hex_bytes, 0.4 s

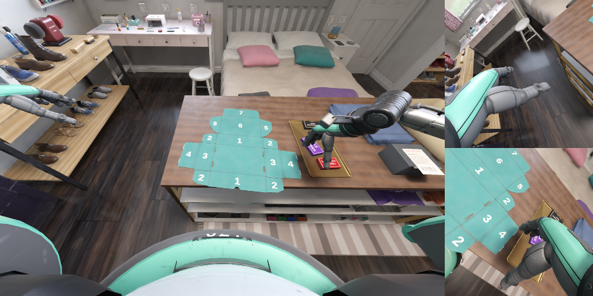R 315 409 283, 4 96 -29, -10 29 95, 96, tips 15 -12 123, 21 106 124, 4 106 125, -13 107 122, -28 104 102. L -458 287 297, 0 100 0, 0 0 -100, 73, tips 75 -43 110, 24 -131 110, 4 -131 119, -15 -121 116, -31 -108 100. Base. Head 0 52. Camera 1378, 0 80 60, 100 -1 0

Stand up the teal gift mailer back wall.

800800800800800800000800800800800800800800800800800800800800800800800800800800800800B247166E774D8047D77D080B7C87C07EE78C7927D67CD7D5800800800800800
